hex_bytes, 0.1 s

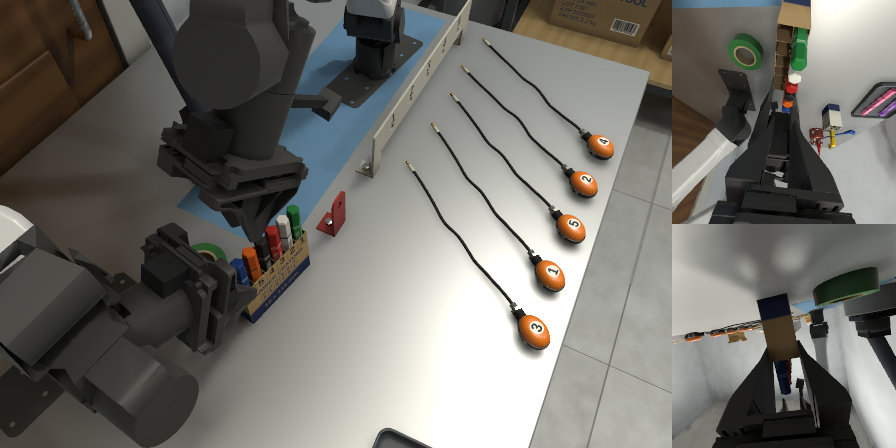R -118 507 278, 57 37 73, -78 -2 62, 34. L -93 418 297, -37 83 -41, 75 0 -66, 24. Camera 571, -2 82 58, 100 2 0

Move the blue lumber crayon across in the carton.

8008008008008008008F47EA8058378207E7831AFA
